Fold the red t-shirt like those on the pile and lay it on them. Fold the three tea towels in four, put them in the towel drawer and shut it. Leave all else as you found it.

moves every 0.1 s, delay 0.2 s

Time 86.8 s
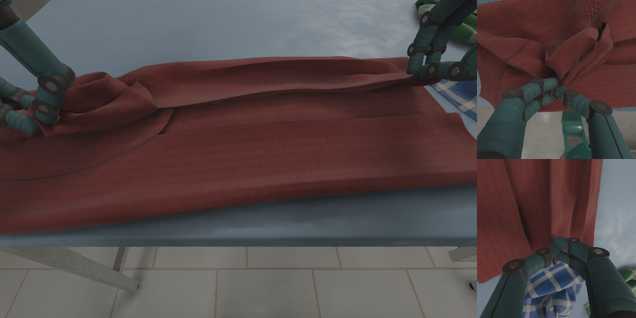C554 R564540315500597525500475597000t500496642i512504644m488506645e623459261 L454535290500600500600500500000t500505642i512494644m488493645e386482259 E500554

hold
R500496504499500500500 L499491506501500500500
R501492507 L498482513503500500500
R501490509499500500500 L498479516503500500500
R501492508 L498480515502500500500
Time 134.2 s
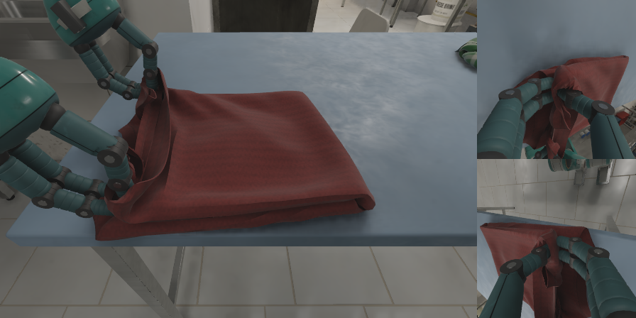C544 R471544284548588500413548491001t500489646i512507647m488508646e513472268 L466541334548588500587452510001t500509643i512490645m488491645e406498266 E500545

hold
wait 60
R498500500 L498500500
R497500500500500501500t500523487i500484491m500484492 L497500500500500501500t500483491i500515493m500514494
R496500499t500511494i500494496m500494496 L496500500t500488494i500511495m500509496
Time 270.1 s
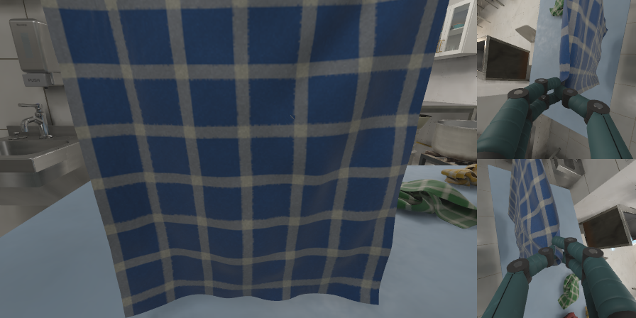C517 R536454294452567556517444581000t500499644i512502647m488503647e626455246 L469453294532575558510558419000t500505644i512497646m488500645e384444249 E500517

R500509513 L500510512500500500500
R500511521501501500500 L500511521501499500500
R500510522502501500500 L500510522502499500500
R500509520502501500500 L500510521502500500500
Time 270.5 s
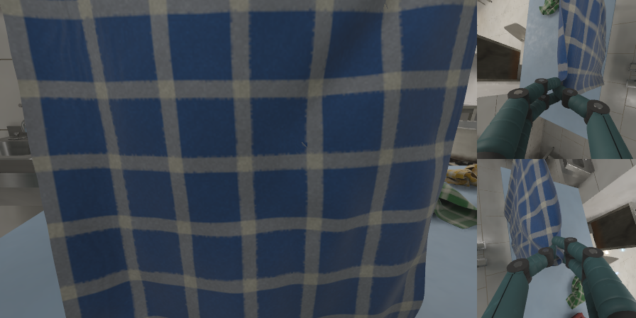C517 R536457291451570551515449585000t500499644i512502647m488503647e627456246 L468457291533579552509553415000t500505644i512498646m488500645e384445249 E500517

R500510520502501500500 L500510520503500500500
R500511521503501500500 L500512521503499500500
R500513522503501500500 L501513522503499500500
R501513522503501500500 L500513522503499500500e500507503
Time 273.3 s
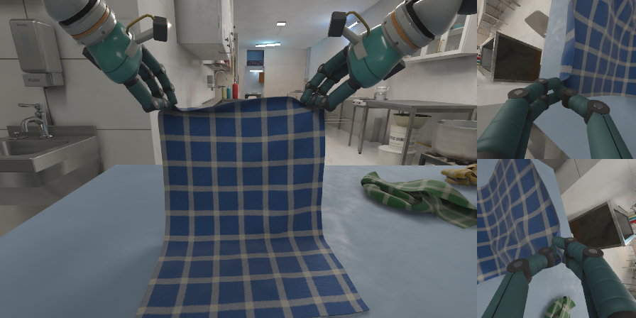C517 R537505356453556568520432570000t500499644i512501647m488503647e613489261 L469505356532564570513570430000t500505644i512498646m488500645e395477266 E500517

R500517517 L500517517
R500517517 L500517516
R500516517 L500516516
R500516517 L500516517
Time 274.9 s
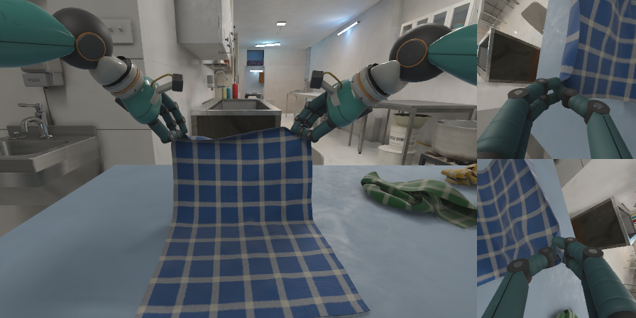C517 R537521371453556568521432570000t500499644i512501647m488503647e602496267 L469521371532564570513571430000t500505644i512498646m488500645e406486271 E500517

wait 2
E500508
E500531
E500560
E500580
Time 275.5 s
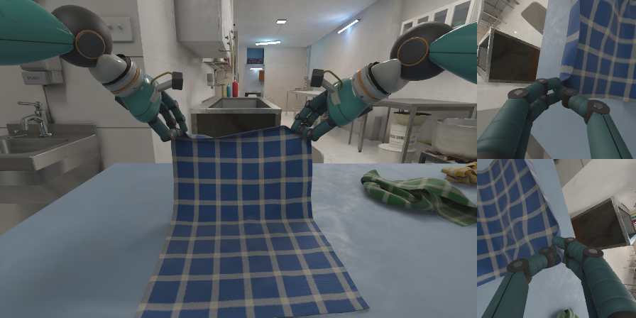C519 R537520371453556568521432570000t500499644i512501647m488503647e602495267 L469520371532564570513571430000t500505644i512498646m488500645e406485271 E500519

E500579
E500556
hold
hold
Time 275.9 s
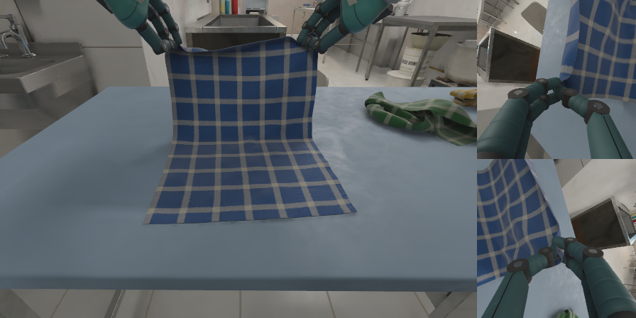C536 R537512373453556568521432570000t500499644i512501647m488503647e602487269 L469512374531564570513571430000t500505644i512498646m488500645e406477273 E500536

hold
hold
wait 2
R502497495 L499498491
R503495489 L497495481
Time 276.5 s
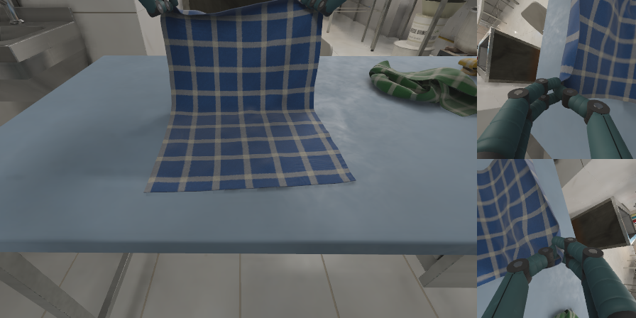C540 R537510374453556568521432570000t500499644i512501647m488503647e602485270 L469510374531564570513571430000t500505644i512498646m488500645e406475274 E500540

R504494486 L496494477e482494490
R504495486 L497495477
R505495487 L497495478
R506497487 L496497478
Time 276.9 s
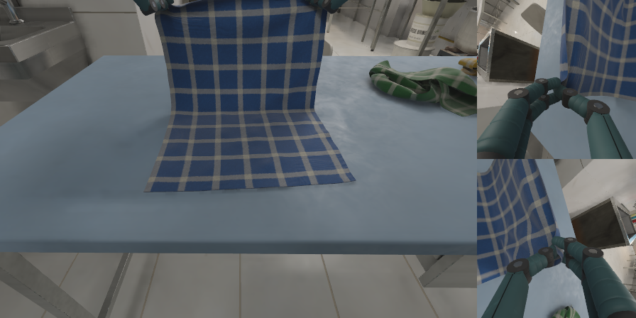C540 R538508370453556568520432570000t500499644i512501647m488503647e606485268 L468508368532564570513571430000t500505644i512498646m488500645e400474271 E500540

R505500482 L496500476
R505504477e517501486 L497505475
R506507475e518501485 L499507475
R506507475 L499508475
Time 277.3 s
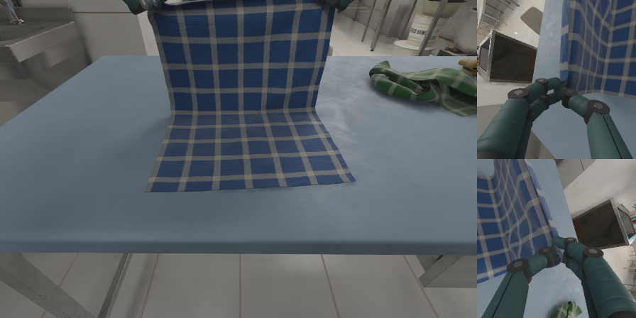C540 R539507363453556568520432570000t500499644i512501646m488503647e611485264 L468507357532563570513571430000t500505644i512498646m488500645e394473266 E500540

R506508474 L498508474
R505507475 L498507475
R505510478 L498510478
R506513482 L498513482
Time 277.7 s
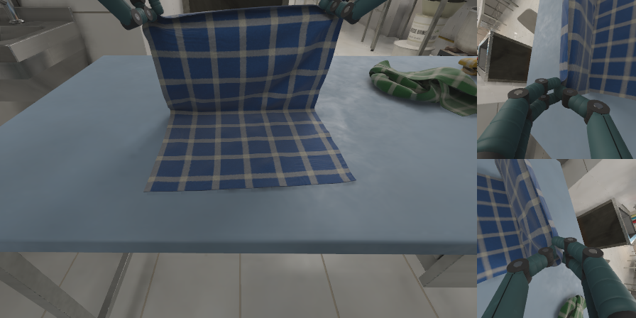C540 R540510352453556568520432570000t500499644i512501646m488503647e618486257 L469510346532563570513571430000t500505644i512498646m488500645e389475262 E500540

R505514484 L498515483e494505493
R505514484 L498515483
R505514483500501500500 L498515483
R505514483 L498514483
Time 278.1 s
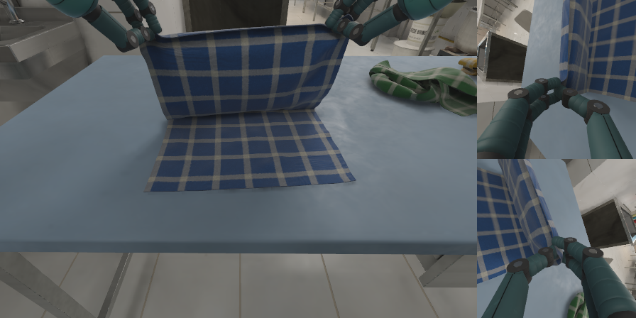C540 R540515343453556568520432570000t500499644i512501646m488503647e622489251 L470515337532563570513571430000t500505644i512498646m488500645e386478259 E500540

R505514483 L498514483
R505514484 L498515483
R505514484 L498515483
R505514484 L498515483
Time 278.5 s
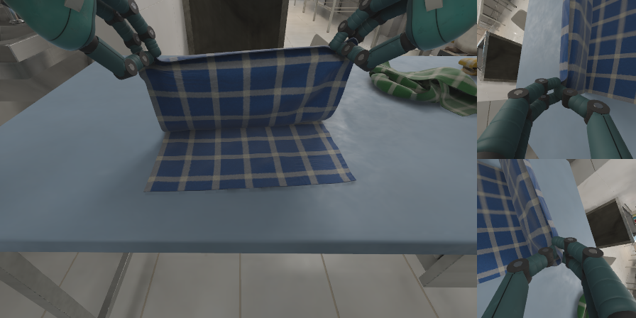C540 R541521335453556568521432570000t500499644i512501646m488503647e625493245 L470520329532563570513571430000t500505644i512498646m488500645e384482256 E500540

R505514485e505504488 L498514486
R505513488 L498514488
R504513490 L498514489
R504514490 L498514489
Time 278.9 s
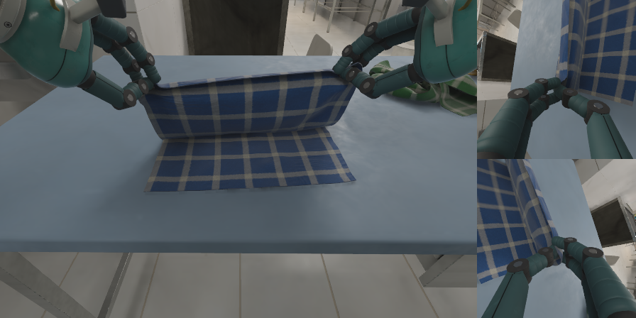C540 R542527328453556568521432570000t500499644i512501646m488503647e627496240 L471526322532563570513571430000t500505644i512498646m488500645e383487252 E500540

R505514489 L498514489
R505513489 L498514488e498506494
R504513489 L498514489
R504513489 L497514489
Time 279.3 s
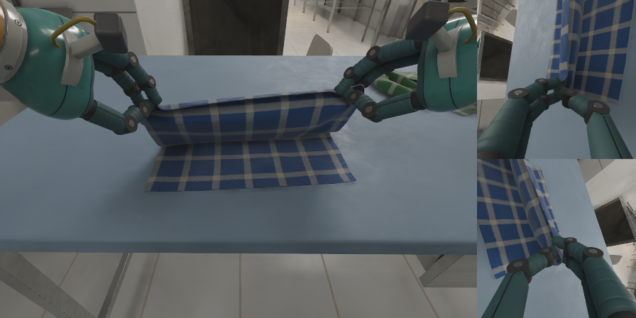C540 R542533322453556568520432570000t500499644i512501646m488503647e628499234 L472533316532564570513571430000t500505644i512498646m488500645e383492249 E500540

R504514490 L497515488
R504513490 L498514489
R504513492 L498513492
R504512496 L497513495
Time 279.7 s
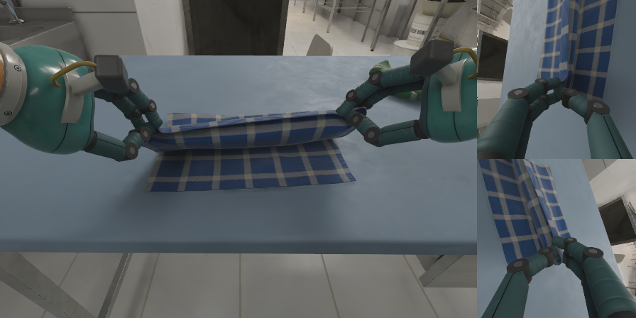C540 R542538318453556568520432570000t500499644i512501646m488503647e628502231 L472538312532564570513571430000t500505644i512498646m488500645e382495247 E500540

R504512497 L497513497
R504512497 L497512497
R504512497 L497512497
R504511498 L497512497
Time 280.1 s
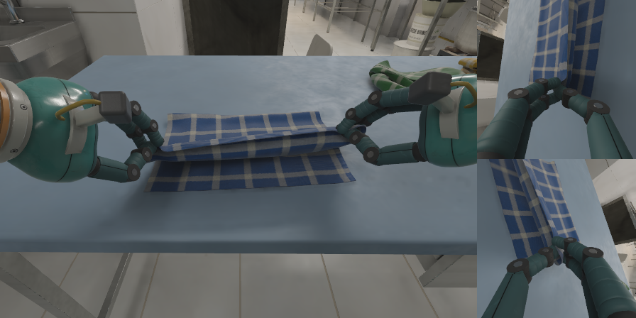C540 R543543314453556568520432570000t500499644i512501646m488503647e628506227 L472543309532564570513571430000t500505644i512498646m488500645e383499244 E500540

R504512497 L497512497
R504512497 L497512497
R504512497 L497513496
R503511498 L497512497e500503497
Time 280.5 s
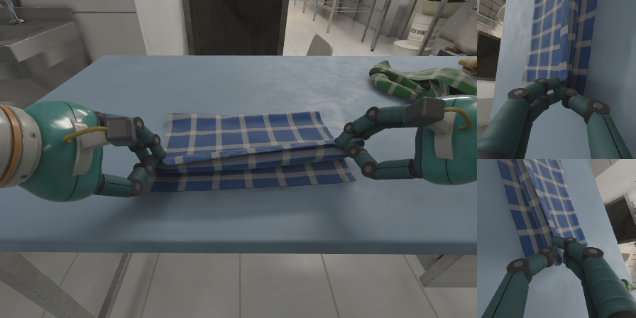C540 R543548313453556568520432570000t500499644i512501646m488503647e627507225 L472547307532563570513571430000t500505644i512498646m488500645e383501242 E500540

R503508499 L497508498
hold
hold
hold
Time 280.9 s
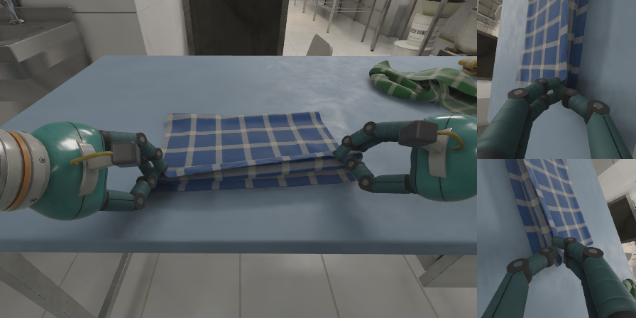C540 R543551312453556568520432570000t500499644i512501646m488503647e627510223 L472551306532563570513571430000t500505644i512498646m488500645e384503241 E500540

R502492510 L496493511
R501483520e501489520 L496484521
R501480525e500486524 L496480526
R501481524e498487522 L496481525
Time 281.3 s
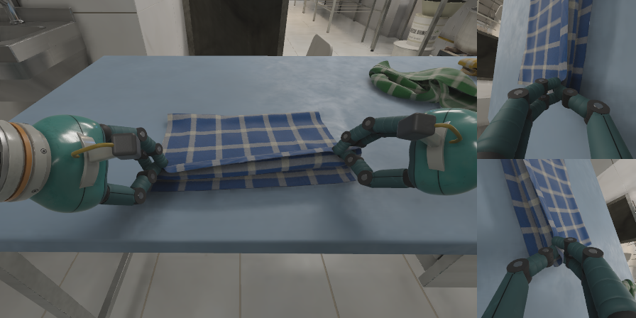C540 R543549314453556568520432570000t500499644i512501646m488503647e627509224 L472549309532563570513571430000t500505644i512498646m488500645e384502242 E500540

R500479524e497486521 L497479525
R500480523e497487521 L497480524
R500480524e497487520 L497480525
R499481524e496487520 L497480525
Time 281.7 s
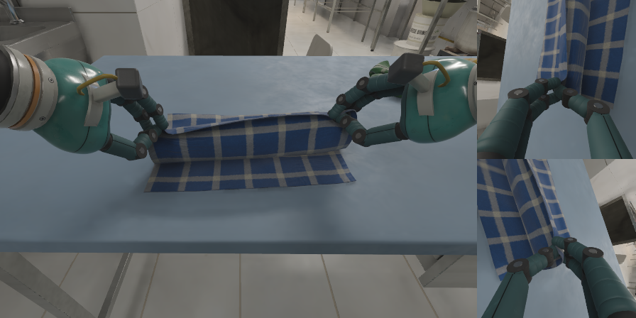C540 R542540324453556568520432570000t500499644i512501646m488503647e626503234 L472540319532564570513571430000t500505644i512498646m488500645e384496249 E500540

R499479524 L498478525
R499481523 L498481525
R499481524 L497482526
R499483526 L497483526
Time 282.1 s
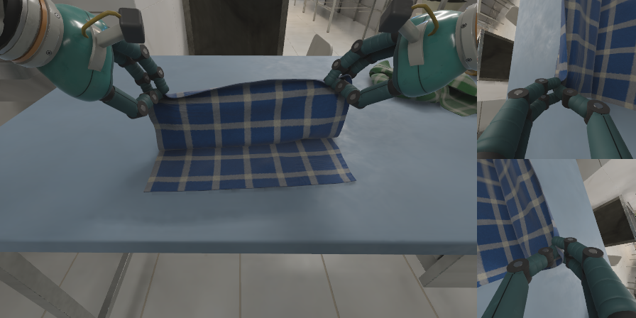C540 R541531334453556568521432570000t500499644i512501646m488503647e624497243 L471531329532564570513571430000t500505644i512498646m488500645e386489254 E500540

R499485526 L498484526
R499485525 L497484526
R499484525 L497483526e507485511
R499484525 L498484526
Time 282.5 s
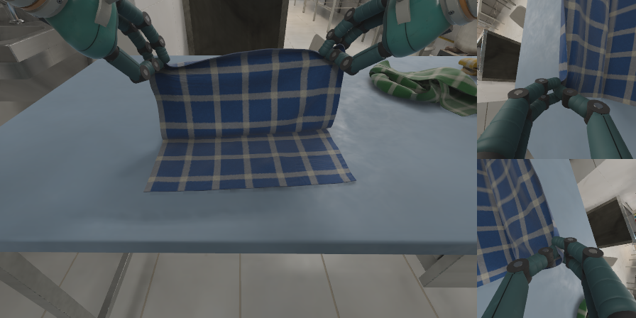C540 R540523345453556568521432570000t500499644i512501646m488503647e621493251 L470523340532564570513570430000t500505644i512498646m488500645e388483259 E500540

R499484526 L497484526
R499485526 L497485526
R499484525 L497484526
R499486524 L498486525
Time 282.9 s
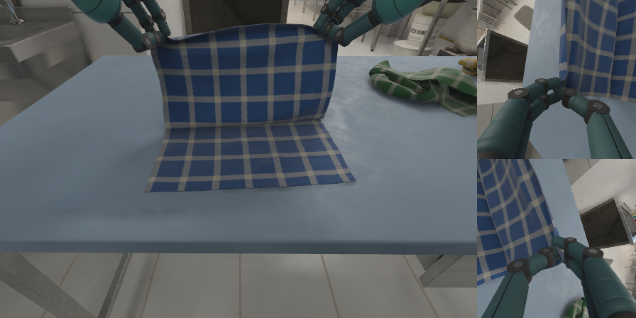C540 R539516356453556568521432570000t500499644i512501646m488503647e616488258 L470516351532564570513570430000t500505644i512498646m488500645e392478264 E500540

R499496523 L498495523
R499506521 L497506522
R499511520 L498512521
R500510517 L498510518
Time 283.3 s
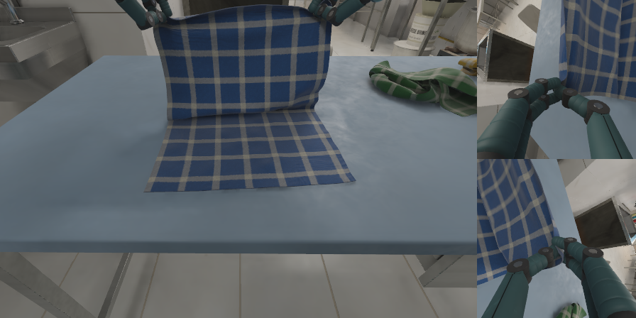C540 R539513367453556568521432570000t500499644i512501646m488503647e610485265 L469513361532564570513570430000t500505644i512498646m488500645e396475268 E500540

R501503500 L499502501
R502495483 L500495483e490495495
R503490474 L501491475
R503493474e519495487 L501493475
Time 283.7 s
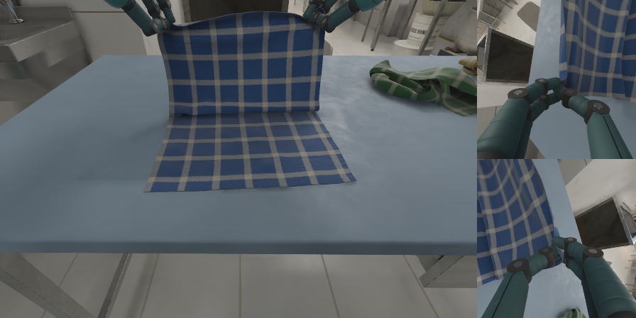C540 R538515370453556568521432570000t500499644i512501646m488503647e606486267 L469515364532564570513570430000t500505644i512498646m488500645e399477269 E500540

R502502477499500499500 L501502478499500501500
R502512480498500499500 L500512480498500501500
R502517481497500500500 L500518481497500500500
R502516481 L501516482
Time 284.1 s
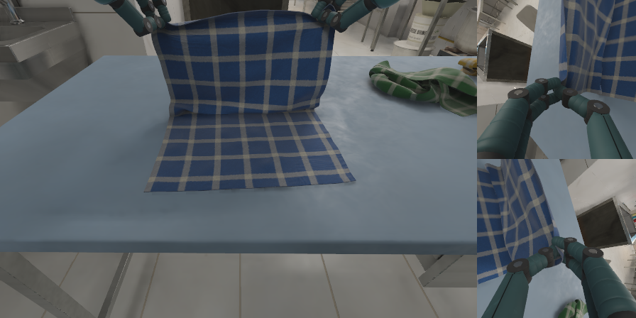C540 R539515358454557568520432571000t500499644i512501646m488503647e614486261 L469515353531565569512570429000t500505644i512498646m488500645e393476265 E500540

R503515481498499500500 L501516482498500500500
R502516481498499500500 L500516481497500500500
R502516481498499500500 L500516481
R502516481497500500500 L500516482498501501500
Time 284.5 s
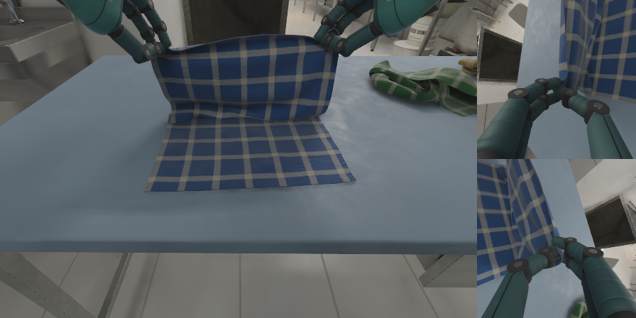C540 R540521351453559566520434573000t500499644i512501646m488503647e617488257 L470522346532567568512568427000t500505644i512498646m488500645e391479263 E500540

R502516481 L501516482497501501500
R502516481498500499500 L501516481
R502516481498499499500 L501516481498500500500e496505494
R502516481497499500500 L501515482497500500500
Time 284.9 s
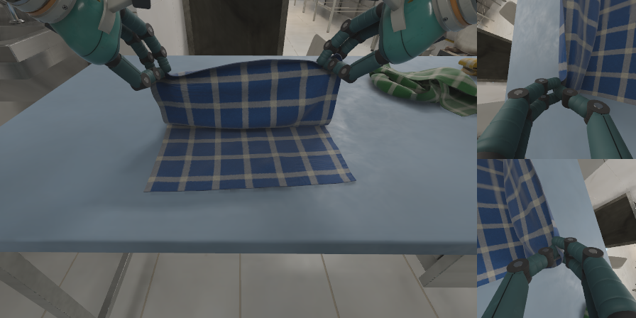C540 R540529343453561564519437575000t500499644i512501647m488503647e620492252 L470529338532569565511565425000t500505644i512498646m488500645e389482260 E500540

R503516482497500500500 L501515482497500500500
R503515482497500500500 L501516482497501500500
R502514482497499500500 L501514483497501500500
R501514482497499500500 L500514484497500500500
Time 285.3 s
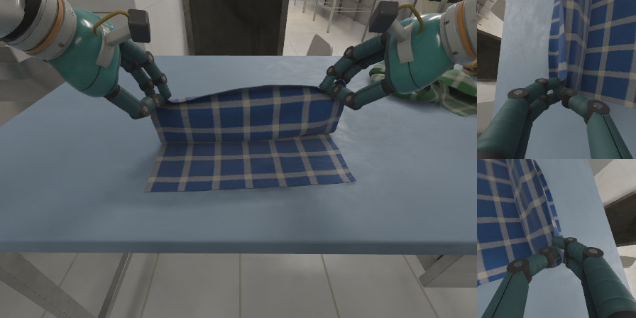C540 R541536335452563561518439577000t500499644i512501647m488503647e622494248 L471536329532571562511562423000t500505644i512498646m488500645e388485257 E500540

R502515482496499499500 L500514483496500501500
R502515483496499499500e505499493 L501514483496500501500
R503515483497500500500e505500493 L502514483497501500500
R502515482497500500500e505502491 L501515483497501500500
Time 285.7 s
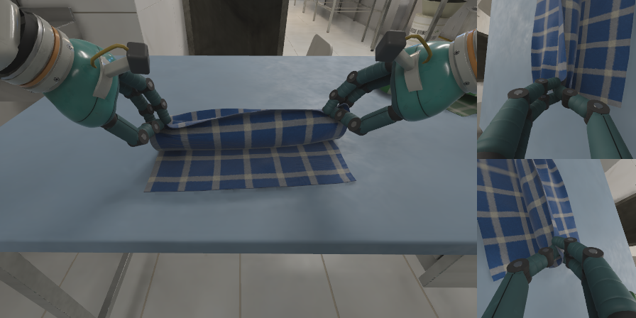C540 R541542327451566557517443581000t500499644i512501647m488503647e625496244 L472542322532575558510558420000t500505644i512498646m488500645e386488255 E500540

R501515483496499500500e504503492 L500515483496500500500
R502513484496499500500 L501512483497500500500
R502515482496499500500 L501515482496501500500
R502513483497499499500 L501513484497501500500
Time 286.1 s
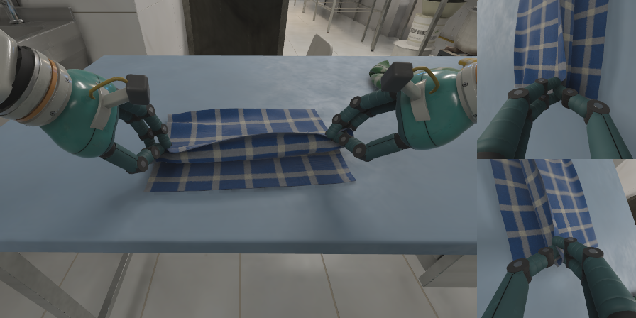C540 R542548320451569553516447583000t500499644i512501647m488503647e626496240 L472548314533577554510555417000t500505644i512498646m488500645e386491253 E500540

R502508490 L500508491
R501503497 L500503497
hold
hold
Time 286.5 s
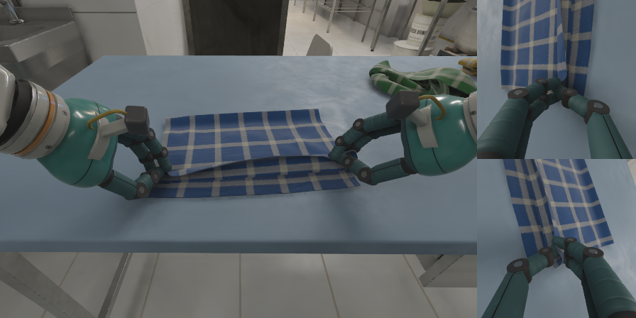C540 R543553314451571550514450585000t500499644i512501647m488503647e628497237 L473553309533579552509552415000t500504644i512498646m488500645e385494250 E500540

R500500500
R500500499 L499499500
R501500496 L499500496
R501500492 L499500492
R502501490 L500501491
R502501491t500521487 L500501491t500479487m500515491e498499499
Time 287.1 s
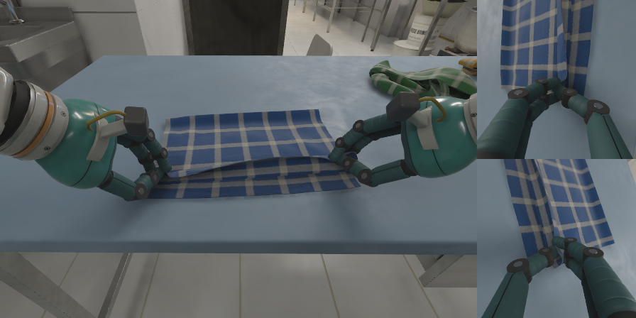C540 R543553313451571550514450585000t500499644i512501647m488503647e628498236 L473553308533579551509552415000t500504644i512498646m488500645e385495250 E500540

R502500493t500514491i500487492m500486492 L499500493t500485492i500512493m500509494e498497500
R502499496t500503498i500497497m500496497 L498499497t500496498i500502498m500499499e499498499
R502498498t500488502i500511500m500510500 L498499498t500509501i500490500m500488501
R502498498t500492502i500506500m500505500 L498499498t500507502i500494500m500491501
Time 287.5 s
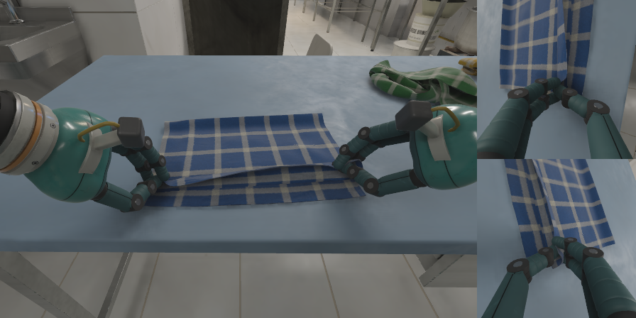C540 R543553309451571550514450585000t500499644i512502646m488503647e629498234 L473553304534579551509552415000t500504644i512497646m488499645e384494249 E500540

Rt500482503i500515501m500512500 L498498498t500514502i500488500m500487500
R500498498t500490502i500507501m500505500 L500497499t500506501i500494501m500494501
R500498498t500489500i500510500m500510500 L500498498t500508500i500492500m500492500
R501498497t500497500i500503500m500504500 L500498498t500503500i500496500m500497500
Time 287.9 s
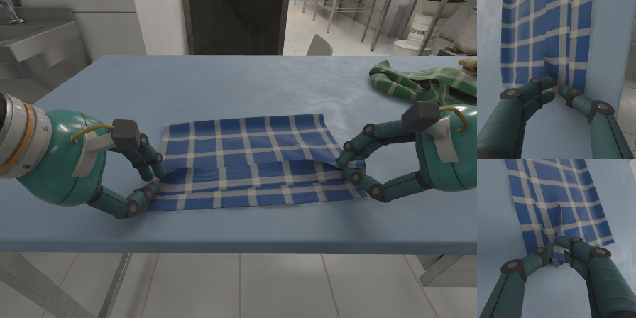C540 R544553308451571550515450585003t500490645i512510646m488510647e630497233 L472553303533579552509552415007t500513646i512489646m488489646e383494248 E500540

R504498495t500496500i500505500m500505500 L497498496t500504500i500496500m500496500
R507497494t500497500i500504500m500504500 L495497494t500503500i500496500m500496500
R508496493 L494496493
R508497493t500498500i500503500m500503500 L494497493t500502500i500497500m500497500
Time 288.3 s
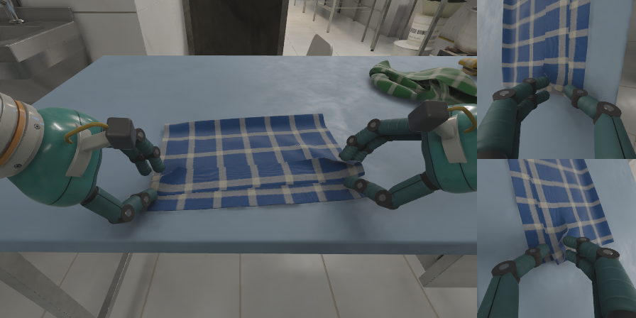C540 R545552307451571550515450585020t500481646i512518647m488518647e631496232 L471552302533579552509552415020t500520646i512482646m488482647e382494247 E500540

R508497493 L494497493
R508497493t500498500i500502500m500502500 L493496494t500502500i500498500m500498500
R509497494 L493496494
R508495495500499500500t500497500i500502500m500502500 L493496494499500501500t500503500i500498500m500498500
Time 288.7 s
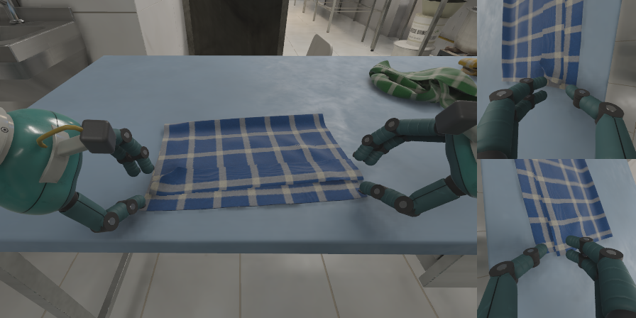C540 R548551304451571550515450585027t500478646i512522647m488521647e634493228 L469551299533579552509552415027t500522646i512478647m488478647e380492245 E500540

R509489499499496495500m500502500 L492489499496500503500
R509482504497492489500t500497500i500503500m500503500 L491482505493500504500t500503500i500498500m500497500
R510479507496490487500i500502500m500502500 L491479507492500505500i500498500m500498500
R509479507496490487500t500498500i500503500m500503500 L490479507492500505500t500502500i500497500m500497500
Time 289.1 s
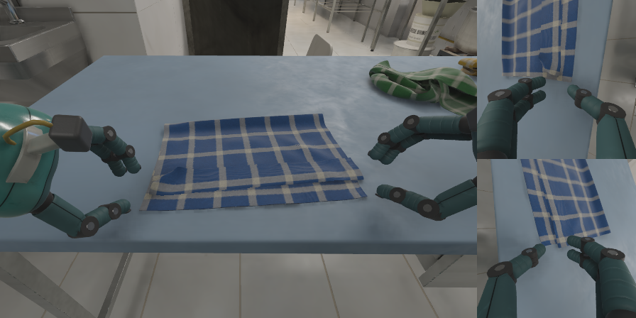C540 R552548302452573549511450586031t500475646i512523647m488523647e636487227 L465548297532581550508550414031t500525646i512476647m488477647e377488244 E500540

R510479506497490487500m500502500 L490479507492500505500
R509479506497490487500t500498500i500502500m500502500 L491478506491500505500t500502500i500497500m500497500
R509480506496490487500 L491478507491500505500m500498500
R509480506497491488500i500501500m500501500 L491480507492500505500i500499500e504479509
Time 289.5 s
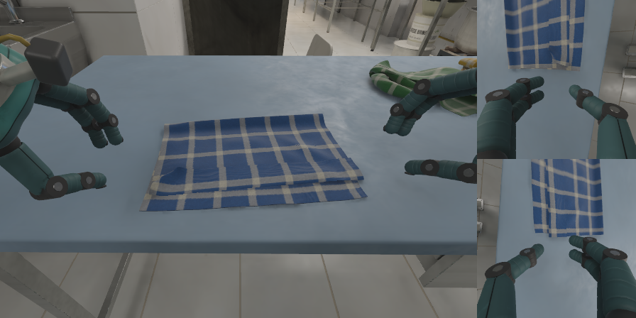C540 R556538304461584538488454588037t500473646i512526647m488526647e636475235 L461538300526588539505540408036t500527646i512474647m488474647e378477249 E500540

R506487504498494492500 L495488504
hold
L500501499
hold
